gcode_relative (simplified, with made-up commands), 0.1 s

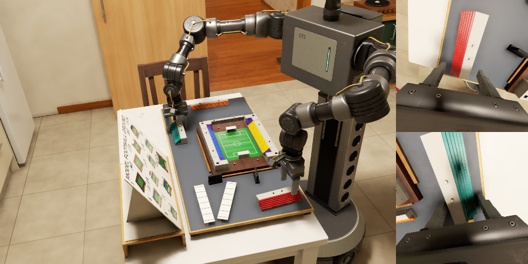R 558 -412 60, 0 0 -100, 92 -40 0, 71. L 481 245 109, 0 0 -100, -31 -95 0, 72. Base. Camera 1322 992 1090, -44 -70 -56, -82 56 -6

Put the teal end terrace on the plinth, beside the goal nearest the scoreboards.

T1 G91 G1 X0.1 Y-0.3 Z-2.5
